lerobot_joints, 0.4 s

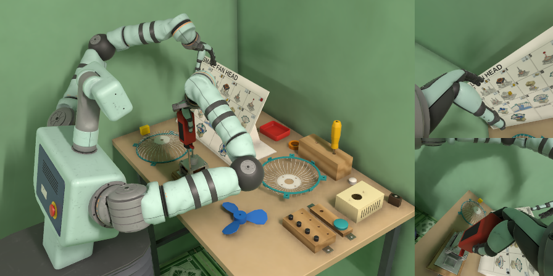R joints 102 43 -41 108 130 -99 41, 431 26 240, -5 0 -100, 16 99 -1, 36, tips 7 13 104, 20 60 105, 5 63 104. L joints 139 66 -94 83 -124 103 -148, 630 219 313, 0 0 -100, -94 -34 0, 81, tips 13 10 103, 18 -89 104, 3 -90 105. Torso joints 128. Base. Camera -168 -1111 1006, 43 73 -54, 84 -54 -5
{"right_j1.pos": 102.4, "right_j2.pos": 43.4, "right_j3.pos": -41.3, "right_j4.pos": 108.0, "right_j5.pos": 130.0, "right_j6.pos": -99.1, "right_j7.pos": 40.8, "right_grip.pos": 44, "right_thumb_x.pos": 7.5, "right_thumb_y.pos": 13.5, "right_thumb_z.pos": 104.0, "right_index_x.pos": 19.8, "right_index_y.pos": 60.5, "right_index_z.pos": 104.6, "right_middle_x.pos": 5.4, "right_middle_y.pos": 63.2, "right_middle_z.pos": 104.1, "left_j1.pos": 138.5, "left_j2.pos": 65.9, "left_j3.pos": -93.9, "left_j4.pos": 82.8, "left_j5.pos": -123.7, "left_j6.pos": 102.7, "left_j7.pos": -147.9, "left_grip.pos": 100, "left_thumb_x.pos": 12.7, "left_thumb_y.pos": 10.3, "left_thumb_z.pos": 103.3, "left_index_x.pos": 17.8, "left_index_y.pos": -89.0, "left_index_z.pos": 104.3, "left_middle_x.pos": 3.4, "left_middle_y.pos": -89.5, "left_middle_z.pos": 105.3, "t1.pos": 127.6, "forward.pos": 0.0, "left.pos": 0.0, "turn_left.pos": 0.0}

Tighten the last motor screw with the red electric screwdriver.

{"right_j1.pos": 101.8, "right_j2.pos": 43.5, "right_j3.pos": -41.5, "right_j4.pos": 108.5, "right_j5.pos": 129.1, "right_j6.pos": -98.7, "right_j7.pos": 41.1, "right_grip.pos": 26, "right_thumb_x.pos": 19.6, "right_thumb_y.pos": 46.5, "right_thumb_z.pos": 94.4, "right_index_x.pos": 18.0, "right_index_y.pos": 46.8, "right_index_z.pos": 101.0, "right_middle_x.pos": 4.6, "right_middle_y.pos": 44.8, "right_middle_z.pos": 97.4, "left_j1.pos": 138.5, "left_j2.pos": 65.7, "left_j3.pos": -93.9, "left_j4.pos": 82.5, "left_j5.pos": -123.7, "left_j6.pos": 102.7, "left_j7.pos": -148.0, "left_grip.pos": 100, "left_thumb_x.pos": 12.7, "left_thumb_y.pos": 10.3, "left_thumb_z.pos": 103.3, "left_index_x.pos": 17.8, "left_index_y.pos": -89.0, "left_index_z.pos": 104.3, "left_middle_x.pos": 3.4, "left_middle_y.pos": -89.5, "left_middle_z.pos": 105.3, "t1.pos": 127.2, "forward.pos": 0.0, "left.pos": 0.0, "turn_left.pos": 0.0}
